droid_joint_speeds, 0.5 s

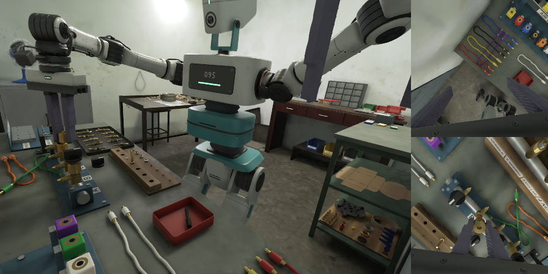R joints 103 18 -96 56 -78 95 -168, 590 -150 989, 0 0 -100, 44 -90 0, 27. L joints 145 49 -131 60 117 -110 40, 464 464 1175, 0 0 -100, 59 -81 0, 128. Torso joints 326. Base. Camera 811 461 1195, -78 -54 -32, -59 81 8

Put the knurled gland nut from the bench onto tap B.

[-0.04, 0.01, -0.01, 0.02, -0.02, -0.04, 0.01, 1.00, 0.00, 0.00, 0.00, 0.00, 0.00, 0.00, 0.00, 0.00, 0.000, 0.000, 0.000, 0.000]
